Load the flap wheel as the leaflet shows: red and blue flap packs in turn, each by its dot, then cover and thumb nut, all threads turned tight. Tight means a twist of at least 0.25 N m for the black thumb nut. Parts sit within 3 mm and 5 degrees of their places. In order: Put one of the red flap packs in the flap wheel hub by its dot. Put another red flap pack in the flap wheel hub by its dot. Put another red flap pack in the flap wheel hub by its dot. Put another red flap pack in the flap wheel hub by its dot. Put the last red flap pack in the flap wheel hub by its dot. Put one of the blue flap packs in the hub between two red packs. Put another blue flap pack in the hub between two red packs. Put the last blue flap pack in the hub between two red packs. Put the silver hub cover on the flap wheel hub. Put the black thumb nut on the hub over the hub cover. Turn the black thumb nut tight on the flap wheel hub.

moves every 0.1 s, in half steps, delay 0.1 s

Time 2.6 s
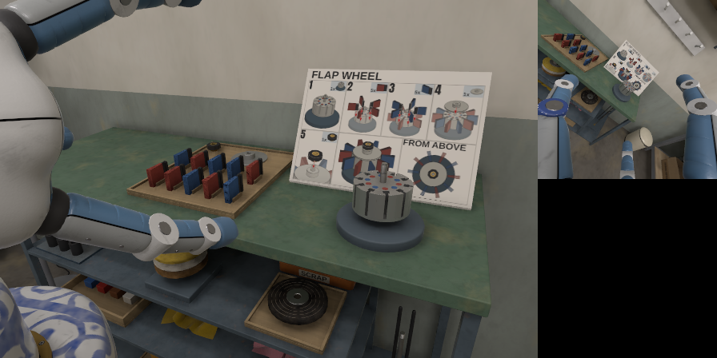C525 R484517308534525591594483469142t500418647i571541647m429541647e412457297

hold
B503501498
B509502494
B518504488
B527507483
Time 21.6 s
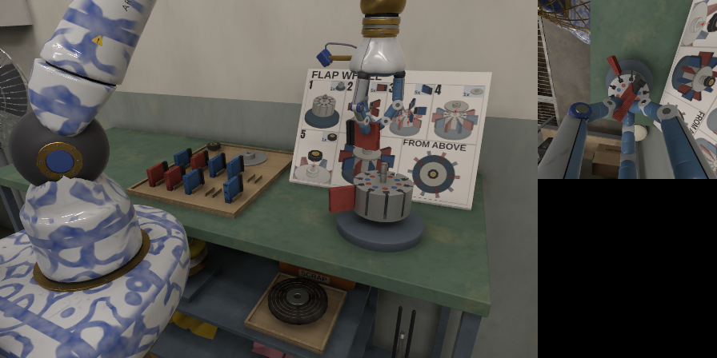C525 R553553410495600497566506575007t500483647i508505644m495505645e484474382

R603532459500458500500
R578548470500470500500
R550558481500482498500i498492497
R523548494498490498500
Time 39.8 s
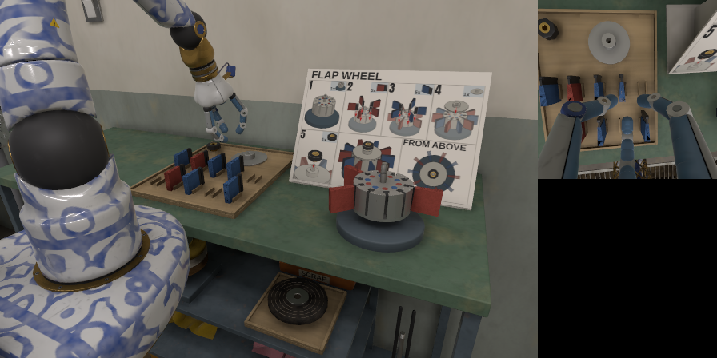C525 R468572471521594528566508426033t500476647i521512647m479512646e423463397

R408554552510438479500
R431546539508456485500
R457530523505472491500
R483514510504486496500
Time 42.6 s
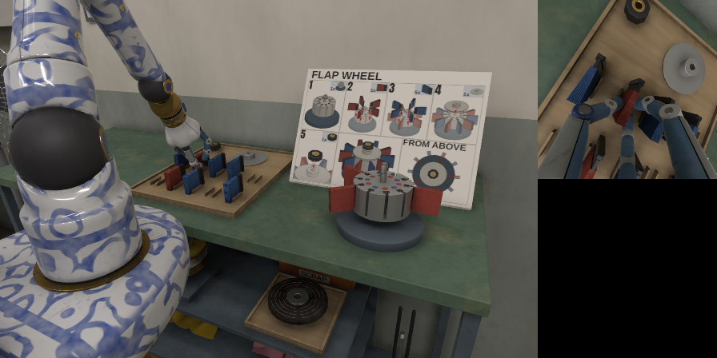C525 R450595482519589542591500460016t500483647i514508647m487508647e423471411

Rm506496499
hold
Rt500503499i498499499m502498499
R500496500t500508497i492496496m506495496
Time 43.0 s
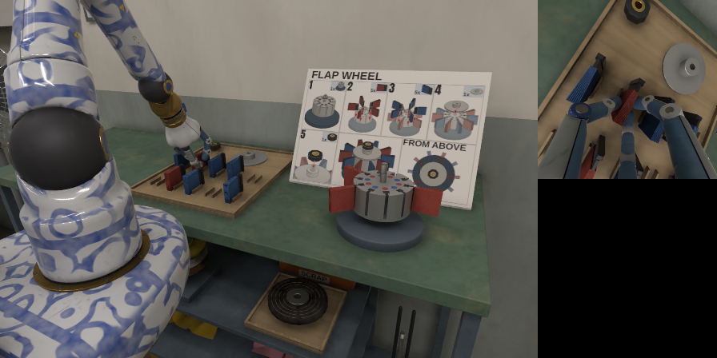C525 R450595482519589542591500460014t500482647i514508647m491506647e423471411

R500490498t500513494i486492492m512492491
R502470496t500515493i485491491m515489489
R509448491t500514493i491492494m512489491
R527420475500498500500i490492493m512490491
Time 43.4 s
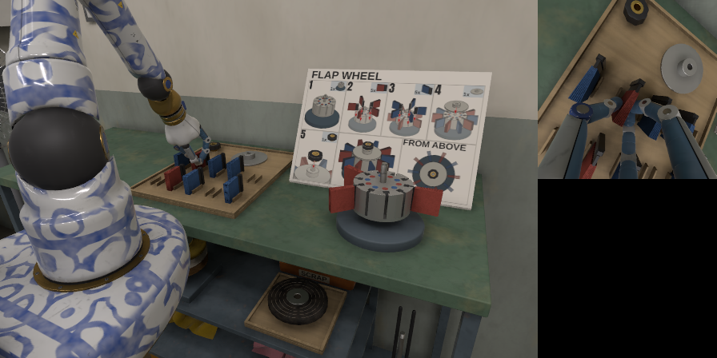C525 R450591482519589542592500460006t500484647i507506644m495506645e422468407

R547402455500496500500
R572402433500494502500i490493494m511490492
R590416417500492502500
R601442409500490500500
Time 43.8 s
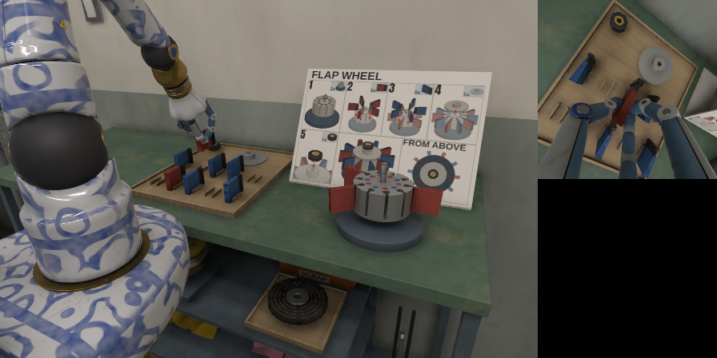C525 R461571472516589543593501463006t500484647i507506644m495506645e432458385

R603466407500490500500
R603486407498490500500
R603498407498490500500
R603502407498492500500
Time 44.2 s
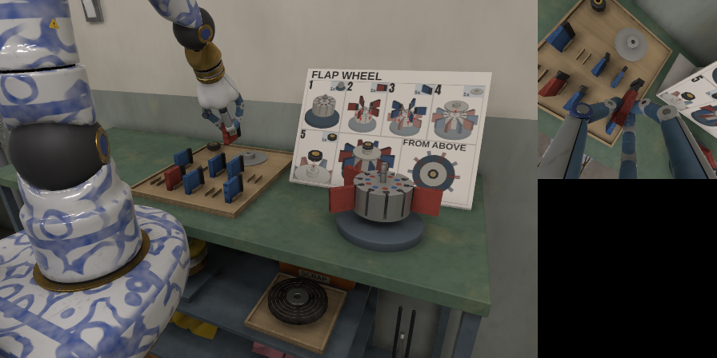C525 R482564452512589545596502471006t500484647i507506644m495506645e440456371

R603502407500492502500
R603502407500490502500
R603502407500490500500
R601502409500492500500
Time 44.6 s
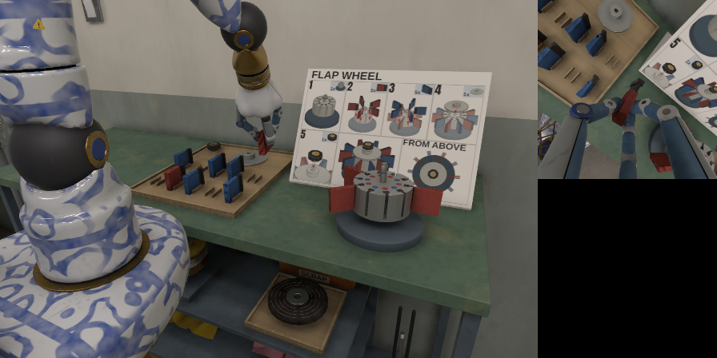C525 R504564433507588546597504478006t500484647i507506644m495506645e445457375

R601500409500492500500
R603500409500490500500
R601500409500490500500
R601500407500492500500
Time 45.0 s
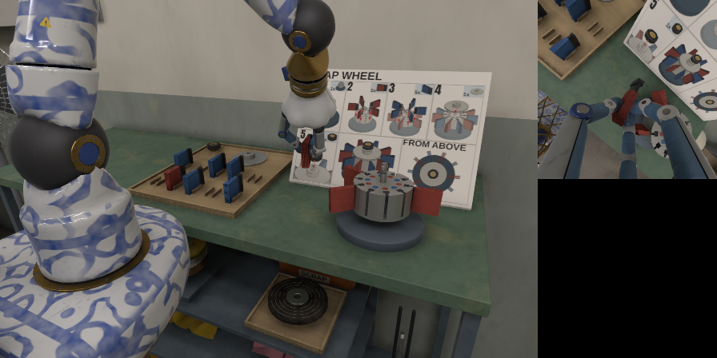C525 R525564414503588548599504485006t500484647i507506644m495506645e459462385

R601500407500492500500
R594504414500492500500
R585508423502492500500
R562512445
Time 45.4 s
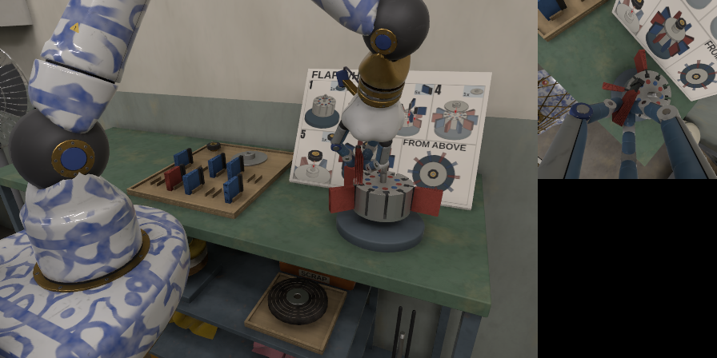C525 R546565396499587549599506491006t500484647i507506644m495506645e480472387

R538516464500498498500
R516512486500498498500
hold
R500500500
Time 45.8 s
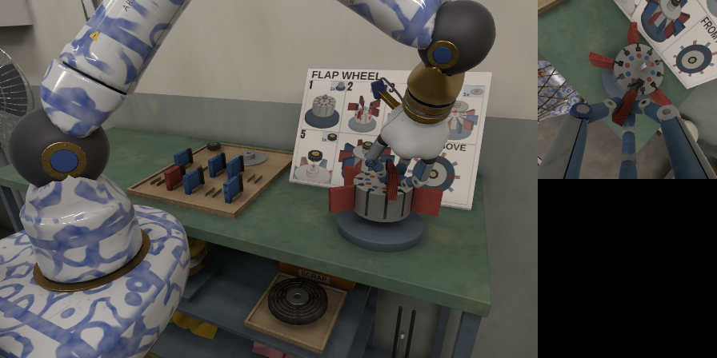C525 R553568389498587550600506494006t500484647i507506644m495506645e486476385

Ri490492493m510489492
hold
hold
R500508500500500502500
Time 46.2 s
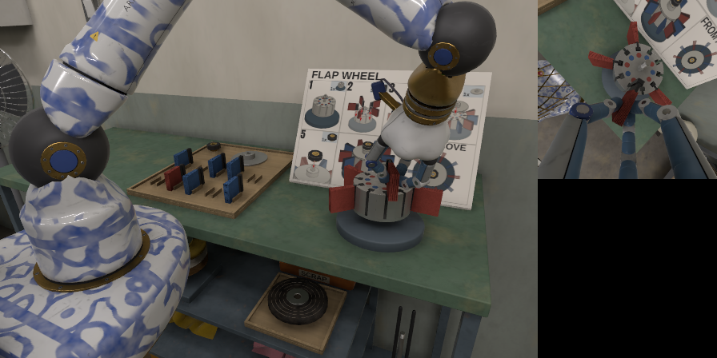C525 R553568389498587550600505494006t500484647i507506644m495506645e486476385

R498514500500500504500
R498514500
R498510500500500502500
R498508498
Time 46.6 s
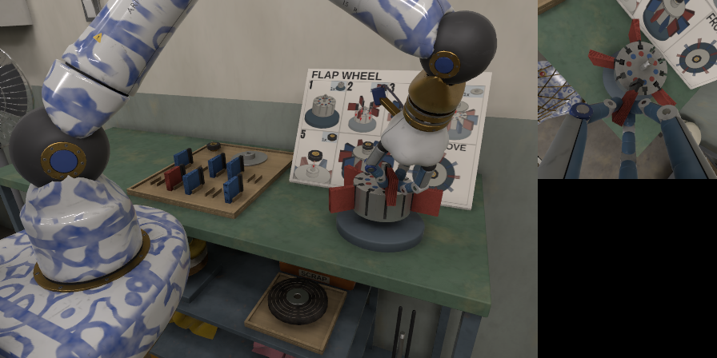C525 R552570389496587549600508494006t500484647i507506644m495506645e487477385

R500508498
R502506500
R504504500
R506502499
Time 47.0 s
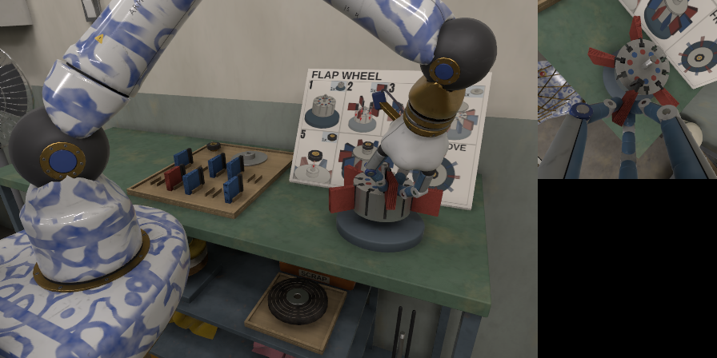C525 R553572389496587549600508494006t500484647i507506644m495506645e488478385

R504502498
R500504500
R498504502
R496506502
